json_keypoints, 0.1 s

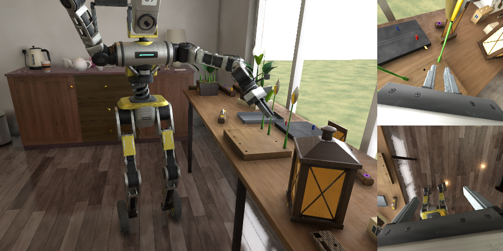R 428 -185 1303, 0 0 -100, 0 -100 0, 110. L 621 405 967, 58 40 -71, 58 -82 1, 20. Base. Camera 1499 -288 1315, -88 33 -35, 35 94 1
{"right": {"points": [428.2, -184.6, 1423.4, 428.5, -119.5, 1303.4, 428.2, -249.5, 1303.3]}, "left": {"points": [551.7, 357.5, 1052.9, 632.6, 389.0, 967.6, 609.3, 421.7, 967.1]}, "base": [0.0, 0.0, 0.000]}

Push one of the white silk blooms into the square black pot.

{"right": {"points": [428.1, -184.5, 1423.3, 428.3, -119.5, 1303.3, 428.0, -249.5, 1303.2]}, "left": {"points": [585.4, 371.0, 1039.4, 664.8, 408.8, 955.3, 639.7, 440.0, 955.1]}}
